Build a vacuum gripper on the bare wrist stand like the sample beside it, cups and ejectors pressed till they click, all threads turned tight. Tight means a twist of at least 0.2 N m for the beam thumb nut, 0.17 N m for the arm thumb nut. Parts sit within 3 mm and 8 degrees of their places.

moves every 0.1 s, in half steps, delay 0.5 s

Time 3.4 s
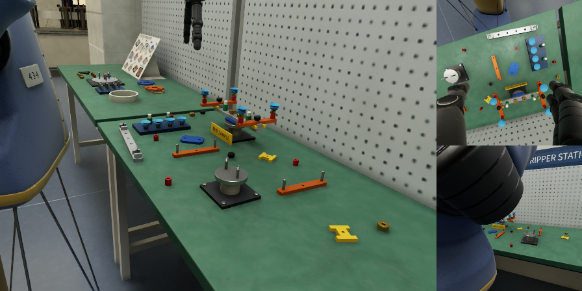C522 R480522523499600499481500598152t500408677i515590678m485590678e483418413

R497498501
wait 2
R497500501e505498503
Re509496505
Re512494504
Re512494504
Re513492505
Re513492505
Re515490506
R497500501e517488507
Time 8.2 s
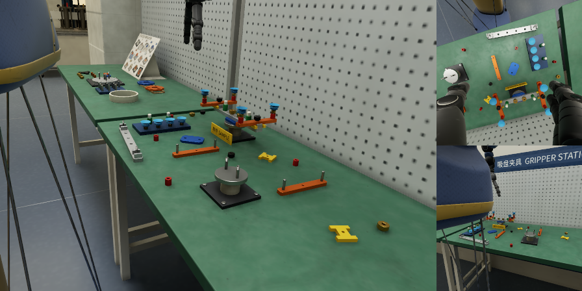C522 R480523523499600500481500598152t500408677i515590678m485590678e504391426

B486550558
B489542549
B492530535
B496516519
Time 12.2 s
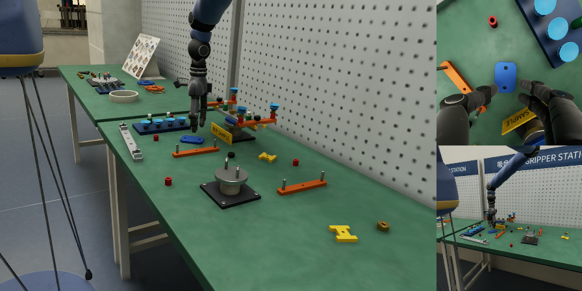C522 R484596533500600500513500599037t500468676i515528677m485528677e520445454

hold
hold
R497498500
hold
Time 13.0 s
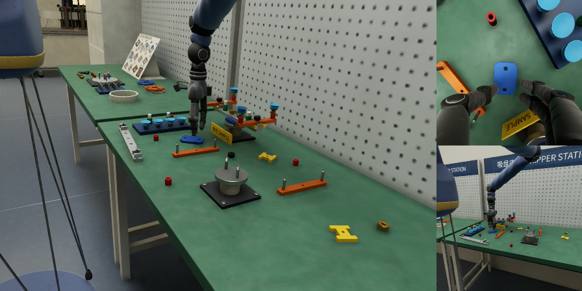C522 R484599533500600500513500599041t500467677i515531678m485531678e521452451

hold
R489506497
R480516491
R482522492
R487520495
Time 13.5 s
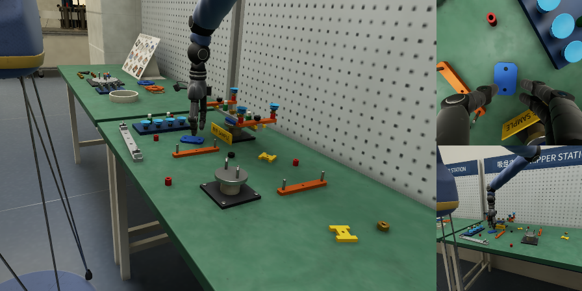C522 R484598533500600500513500599041t500467677i515531678m485531678e521451451

R492516497e500512503
R496510498
hold
R497502500
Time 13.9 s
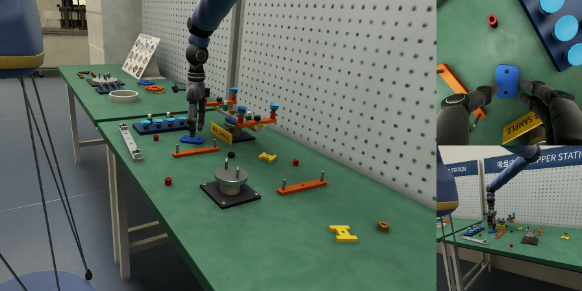C522 R482600532500600500513500599041t500467677i515531678m485531678e521453452

hold
hold
hold
R500498500t500505500i500495500m500495500
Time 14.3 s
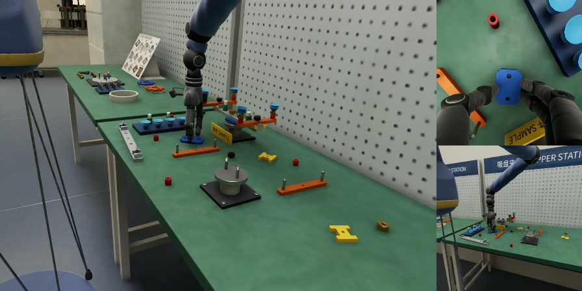C522 R481604531500600500513500599041t500467677i515531678m485531678e521455453

hold
R500498500t500505500i500495500m500495500
Rt500505500i500495500m500495500
Rt500505500i500495500m500501500
Rt500503499i500498499m500498499
Rt500509497i500493498m500493498
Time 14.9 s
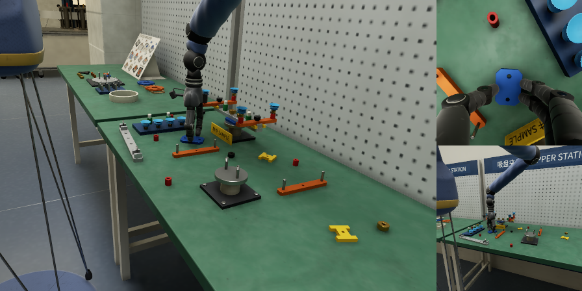C522 R481605531500600500513500599037t500469677i515529678m485529678e521456452

Rt500514495i500489497m500489497
Rt500517494i500487496m500487496
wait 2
R499478499
R500456492500502500500
R509446469501510499500e508460456
R517448442500518500500
R527450419500522500500
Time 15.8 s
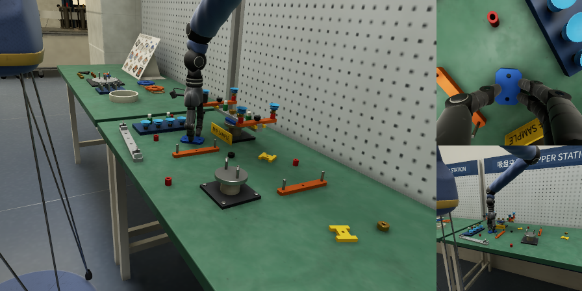C522 R481604531500600500513500599032t500473677i515527678m485527678e521456452

R532454406500526500500e510472388
R535460400500528500500e504474383
R535466398499530501500e499482380
R535470395499530501500e493486377
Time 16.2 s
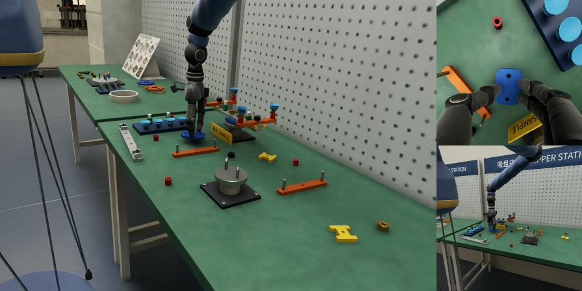C522 R482598528500600500516500599032t500473677i515527678m485527678e522450447

R535472395499530501500e488488374
R536474396497530500500e483486372
R536474396499530499500e475488375
R534474396499530499500e469490375
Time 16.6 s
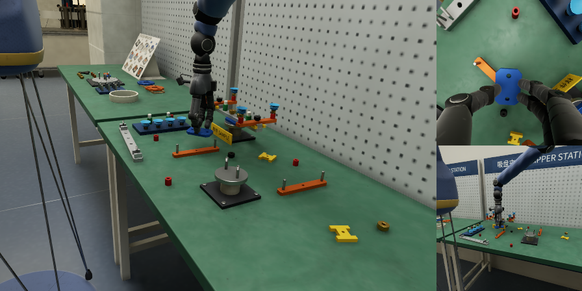C522 R489588508500600501535499594032t500473677i515527678m485527678e524443424

R535472395499530501500e461494372
R536472396499530501500e455496374
R534478396497530500500
R532480406499526499500e449528386
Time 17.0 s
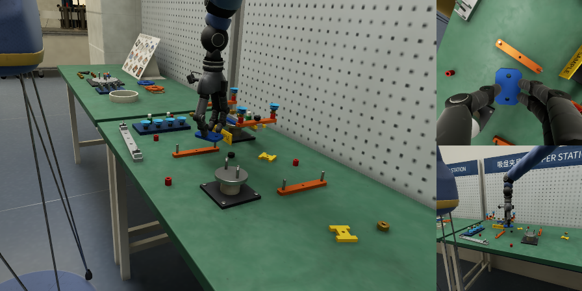C522 R498582485500600501555500583032t500473677i515527678m485527678e522440395

R529486417499522499500e450538398
R521490433499520499500e459522428
R515492452499514499500
R509500475497508500500
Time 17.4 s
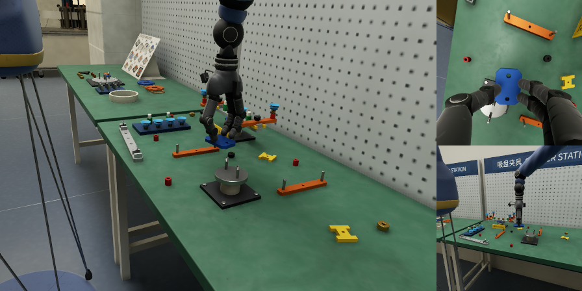C522 R506577461499600501573500568032t500473677i515527678m485527678e513438367

R502510493
R499512501
R497508503e499518493
R496502501e495522486
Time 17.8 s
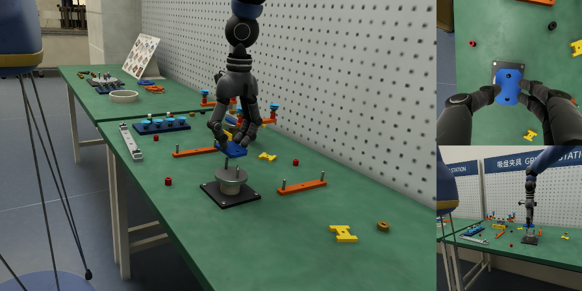C522 R513574443500600501584500554032t500473677i515527678m485527678e503443346

Re495522489
R497498500
hold
hold
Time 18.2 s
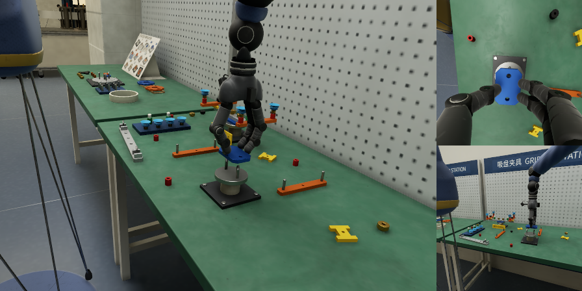C522 R514576439500600500586500551032t500473677i515527678m485527678e501444343

hold
hold
hold
R493500510
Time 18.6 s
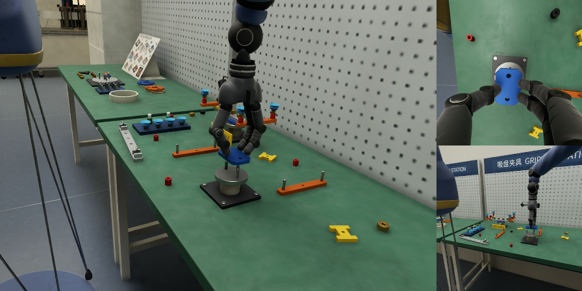C522 R514577439500600500586500551032t500473677i515527678m485527678e501448342

R490504515
R493506513
R497506506
R496508501
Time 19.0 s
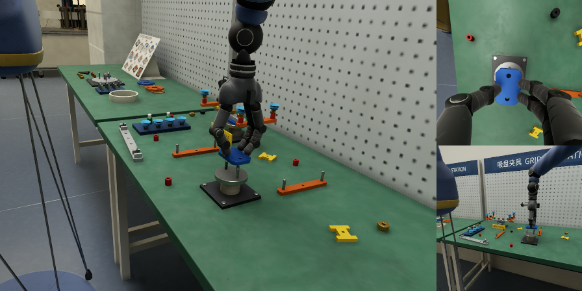C522 R514577440500600500586500551032t500473677i515527678m485527678e501448342

R496512501
R497520500
R499526501
R497530500
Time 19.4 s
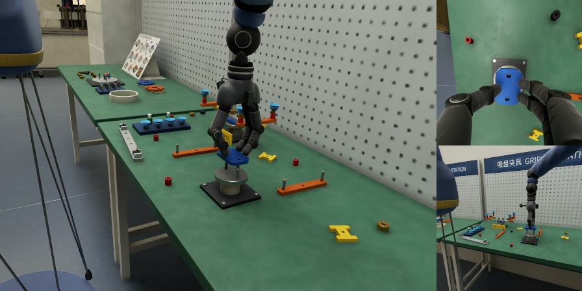C522 R514579442500600500586500551032t500473677i515527678m485527678e503448345

R497528500e504512507
R496518501e504502507
R496508501e500504500
R496502501
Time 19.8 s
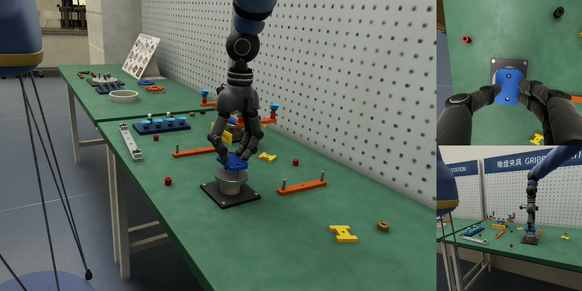C522 R514583442500600500586500551032t500473677i515527678m485527678e503450345

hold
hold
R499498501499498499500t500516494
Rt500511496i500492497m500492497
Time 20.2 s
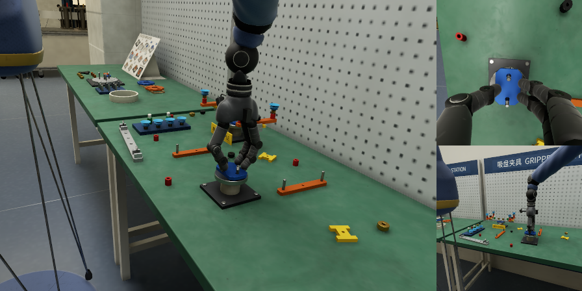C522 R514589442500600499586500551032t500473677i515527678m485527678e505452348

R496496501500500500500t500500499i500500499m500500499
R496492501t500493500i500506500m500506500
R494470503500498500500t500492500i500507500m500507500
R487450510500490500500
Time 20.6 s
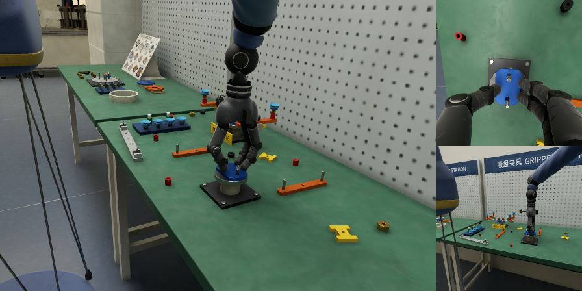C522 R514589442500600500586500551032t500473677i515527678m485527678e504452347

R462450530500464500500
R435462554500438500500m500501500e522480540
R415484570500418500500e536486570
R405502580500406500500e544498590
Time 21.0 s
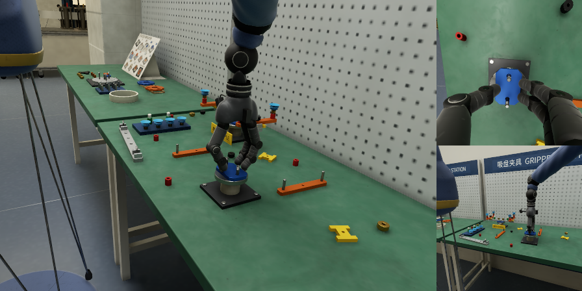C522 R513588442500600499586500552038t500469676i515530678m485530678e504452347

R400512581499402501500e547508599
R400516581499404501500e545512609
R399516580500404500500e542514623
R399516580500402500500e538516632
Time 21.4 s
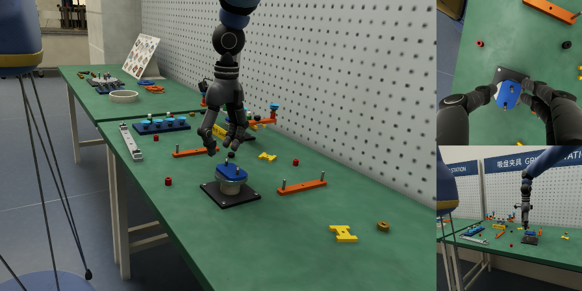C522 R504580450501600500563499577047t500465677i515534678m485534678e506448351

R400516581500404500500e531520639
R405518577500408500500e521526638
R405514574500408500500
R408512571499410501500
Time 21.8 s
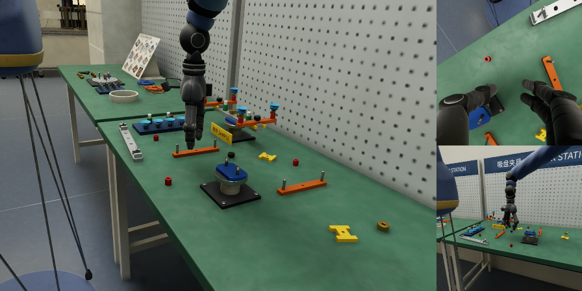C522 R482583467500600500495500600047t500465677i515534678m485534678e517448375

R409514573499412501500
R409516573501414501500
R411514571501414501500e481520637
R415514567500416500500e470514634
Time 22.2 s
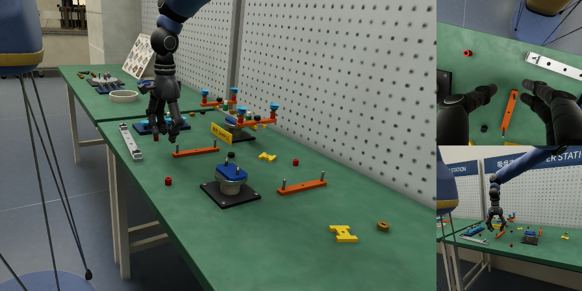C522 R461587484501600500429501571047t500465677i515534678m485534678e524452409

R424512562500426500500e468516614
R438508548500444500500
R460510527501464501500
R483512511501484501500
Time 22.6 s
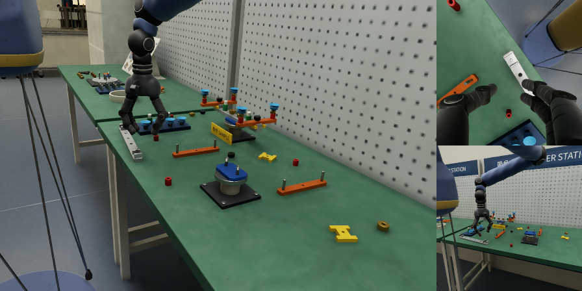C522 R442590500500600500401500511047t500465677i515534678m485534678e523459442

R496514501
R499510501
R499506501
R497504503
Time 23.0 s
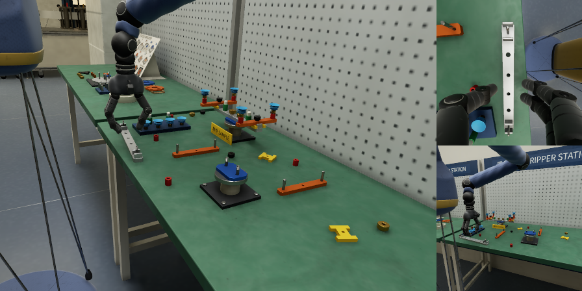C522 R427593512500600500408500462047t500465677i515534678m485534678e516462470

hold
hold
hold
R501514501
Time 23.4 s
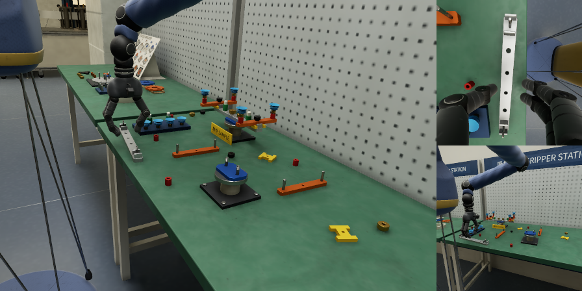C522 R426596512500600500409500458047t500465677i515534678m485534678e515465472

R504530504
R504534504
R503530503
R500522500
R499514501
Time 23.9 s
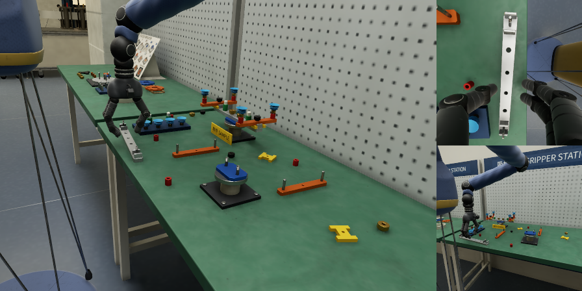C522 R426597512500600500409500458047t500465677i515534678m485534678e515466471

R497508500
R497504500
hold
hold
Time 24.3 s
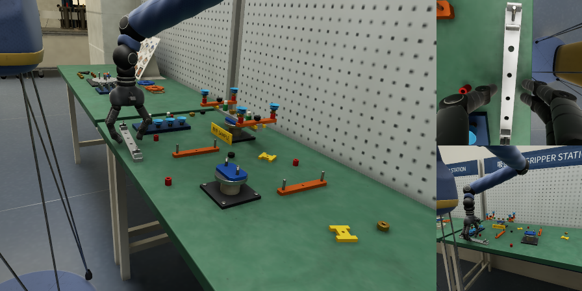C522 R427604513499600500409500458047t500465677i515534678m485534678e515472470

Rt500505500i500495500m500495500
R497502500
Rt500505500
Rt500505500i500496500m500495500
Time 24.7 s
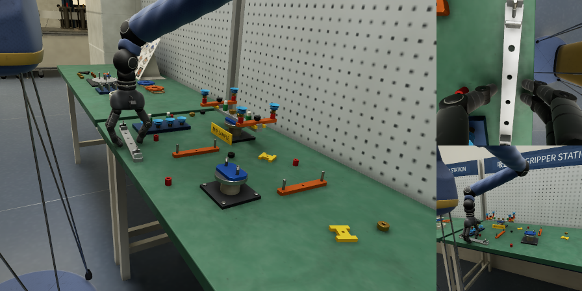C522 R428606513500600500409500458047t500465677i515534678m485534678e515474470

Rt500505500i500496500
Rt500505500i500496500m500496500
Rt500505500i500496500m500496500
Rt500505500i500496500m500496500
R496502498t500502500i500496500m500496500
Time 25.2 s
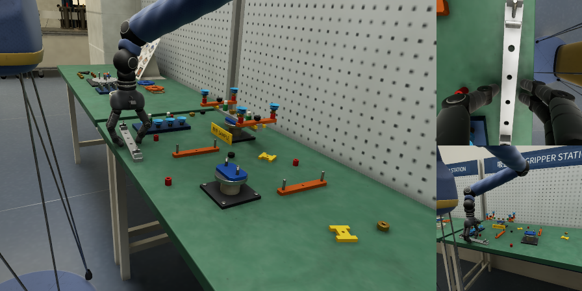C522 R428606513499600500409500458039t500469677i515530678m485530678e515474469

Rt500500499i500496500m500501500
Rt500508498i500496499m500495499
Rt500524491i500486495m500485495
Rt500536483i500476490m500474490
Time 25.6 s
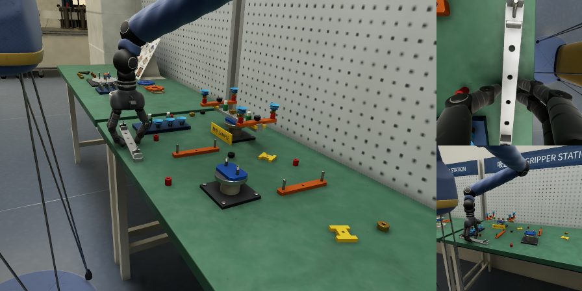C522 R428606513500600500409500458030t500473677i515526678m485525678e515474470

Rt500537480i500472488m500471488
Ri500471488m500470488
Rt500536481m500470487
hold
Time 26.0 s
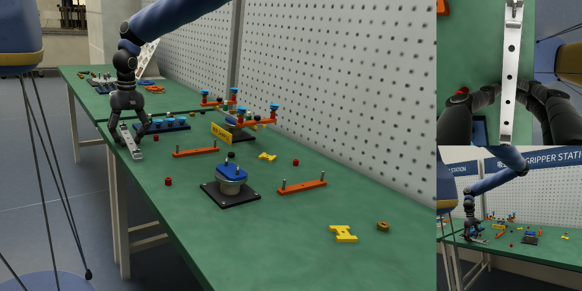C522 R428606513500600500409500458027t500474677i515524678m485524678e515474470

hold
R500476497e503476497
R509454489
R535452470
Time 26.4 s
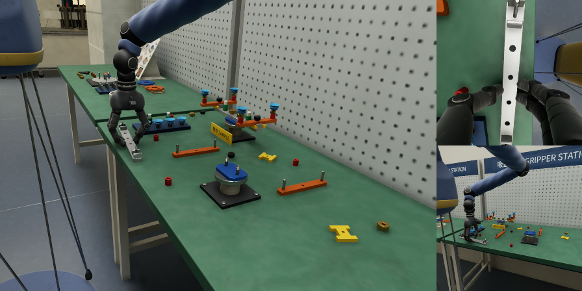C522 R428606513499600500409500458023t500478676i515523677m485523677e515474469

R562462443499498499500
R584466428
R591468422500496500500e533448344
R594468422500496500500e527448337
R591466422500496500500e512454339
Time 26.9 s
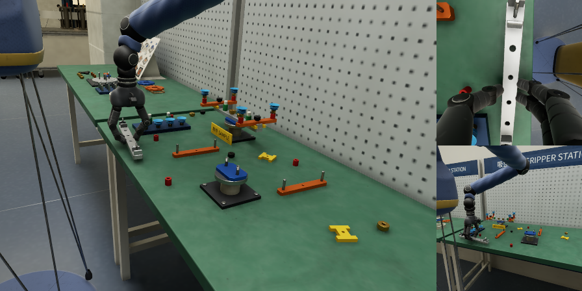C522 R429602512500600500409500458023t500478676i515523677m485523677e516469468

R591466422499496499500e501456330
R591466424499496499500e490462336
R592468420e480462340
R592468420499498499500e471462345
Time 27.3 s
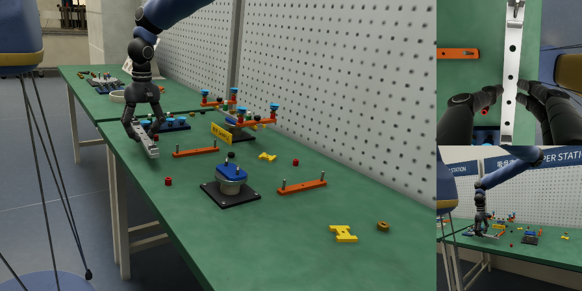C522 R446595497500600500410500457023t500478676i515523677m485523678e523459441

R594466422499496499500e463470351
R591468422499496499500e457478365
R591468422499496499500e452480374
R591468424
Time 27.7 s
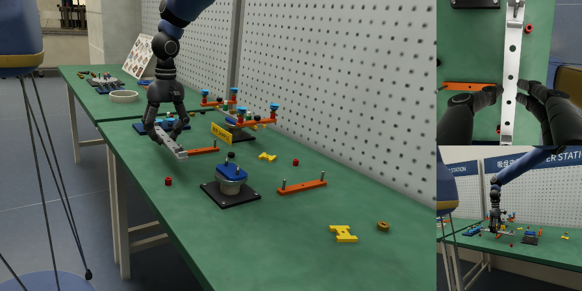C522 R467589480500600500411500454023t500478676i515523677m485523678e524450406

R585472427499498499500e448518390
R577476435499496499500
R561484445
R546486462
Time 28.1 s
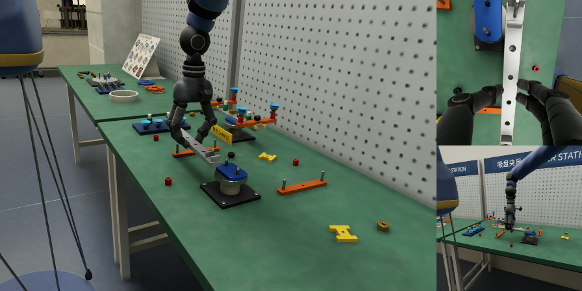C522 R487582463500600500413500451023t500478676i515523677m485523677e516443373

R522498482
R504508496e496522490
R497510503e499526493
R496508501e499520496
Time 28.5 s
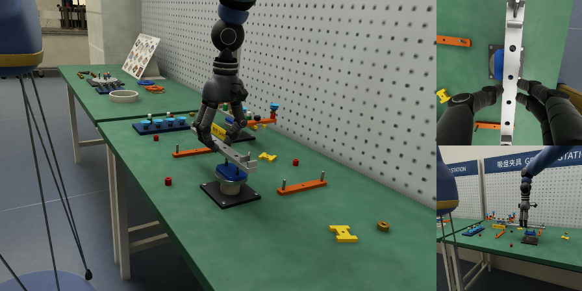C522 R507577446499600500414500449023t500478676i515523677m485523678e505444350

R497502500e497512494
R499498501
hold
hold
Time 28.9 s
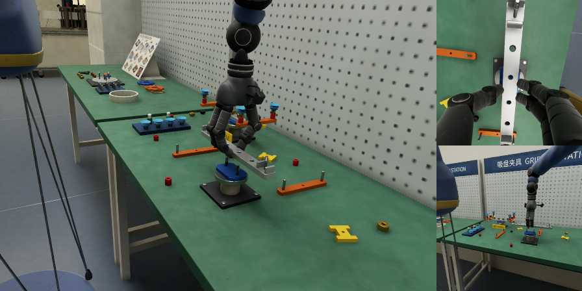C522 R513578441500600500414500449023t500478676i515523677m485523677e502446344

R496496501
hold
hold
hold
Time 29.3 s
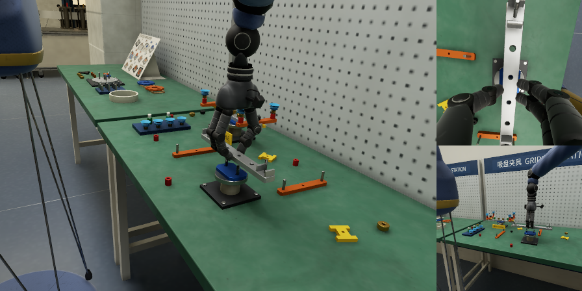C522 R513579441500600500414500449023t500478676i515523677m485523677e502448344

Rt500535482i500470487
hold
R497494503
hold
R496494501
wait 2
R497502500501500501500
R497510500500500503500
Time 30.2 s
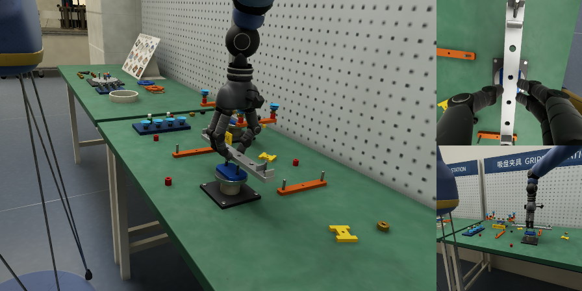C522 R513580441500600500414500449023t500478676i515523677m485523677e502448344

R497514500500500503500
R497512503
R499518501
R497524500
R496524501
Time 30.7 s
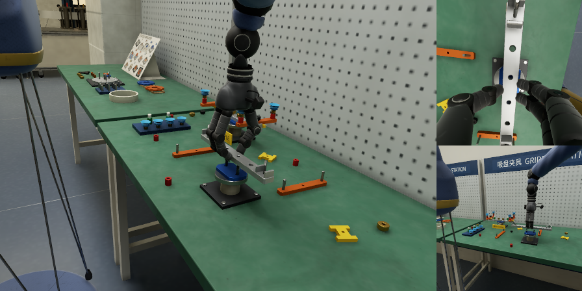C522 R513581441499600500414500449023t500478676i515523677m485523677e502449344

R496516501
R497506500
hold
R496496501
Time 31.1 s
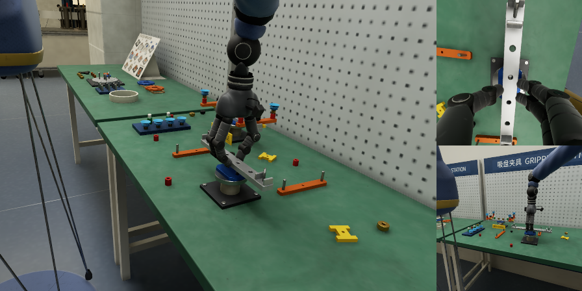C522 R513585441498600500414499449023t500478676i515523677m485523677e503451345

hold
R496498501t500527488i500477491m500477491
Rt500509497i500492498m500492498
Rt500499500i500501500m500501500
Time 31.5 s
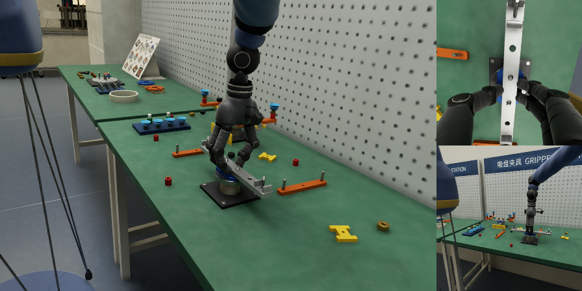C522 R513589441498600500414499449023t500478676i515523677m485523678e504453346

R497496500t500498500i500502500m500502500
R497492500t500498500i500503500m500503500
R499474501t500497500i500504500m500504500
R504456499499498499500t500495500i500504500m500504500
R529452489499490499500e489476483
R558460480500480497500t500497500m500502500e488478484
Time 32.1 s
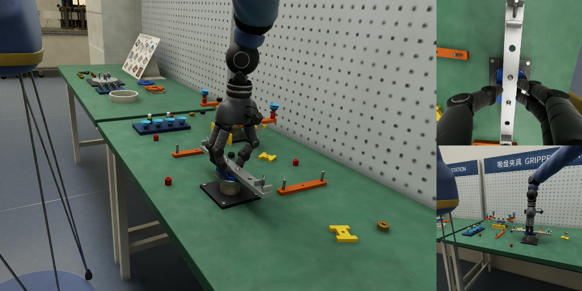C522 R513589441499600500414499449026t500476676i515524678m485524678e504453346

R584478469499472499500i500501500
R600492463499468499500
R607504462499466499500
R606512460499466499500e505502509
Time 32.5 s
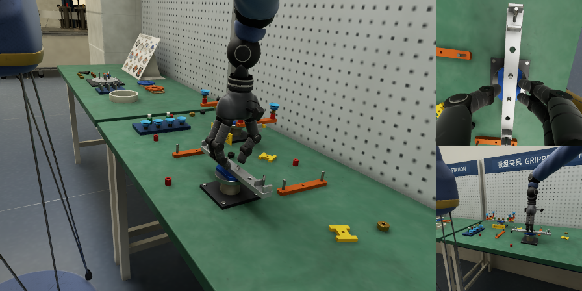C522 R514584441499600500414499448034t500472676i515528678m485528678e503451345

R604516462499466499500e510500513
R604514464500466497500e514502520
R606516463500466497500e518500527
R604518461500466497500
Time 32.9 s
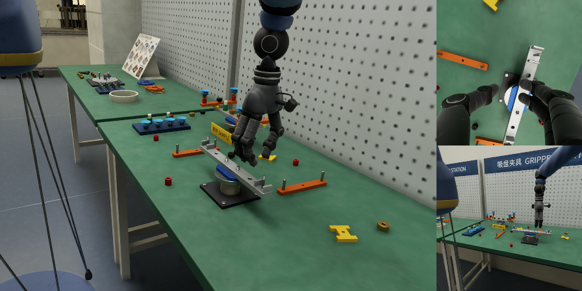C522 R531579435500600500426500433038t500469676i515530678m485530678e501448342

R604516461500464497500
R603516463499464499500e526524542
R603516463499466499500e529528547
R604516464499466496500e530528554
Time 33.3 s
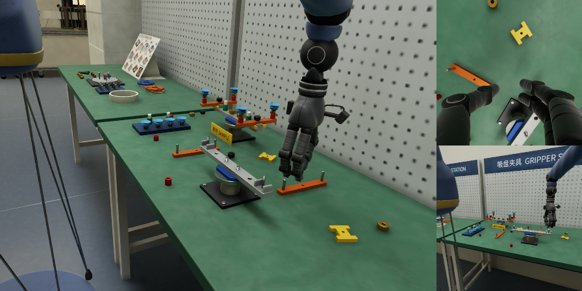C522 R555583426499600500446500416039t500469676i515530678m485530678e503448345

R596514467499470496500e528536556
R581512469499474496500
R564510477500478497500
R548506484500482497500
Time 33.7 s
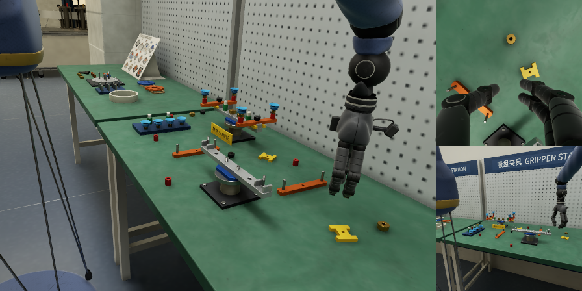C522 R579588418499600500470500404039t500469676i515530678m485530678e508450353

R523510492
R504514499
R497512500499500499500
R496506501
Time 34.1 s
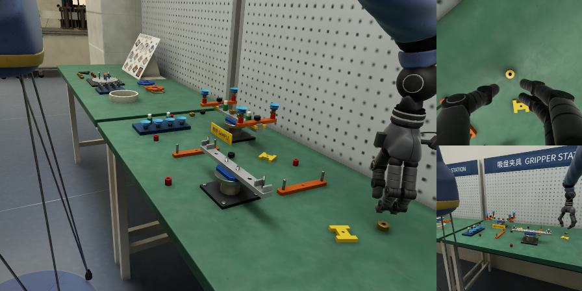C522 R600592410499600500493500400039t500469676i515530678m485530678e513455364

R497502503
hold
hold
hold
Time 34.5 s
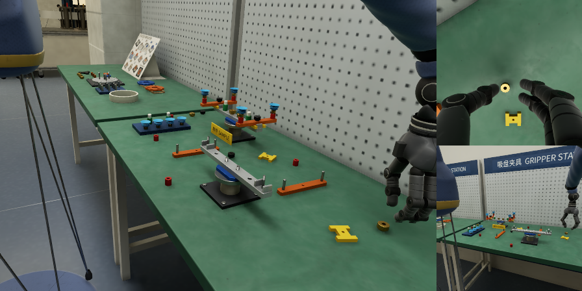C522 R607595408500600501501501400039t500469676i515530678m485530678e515458369

R496482501t500503500i500498500m500498500
R494472500t500515496i500489497m500489497
R496478496t500504499i500497499m500497499
R497492494t500515495i500488497m500487497
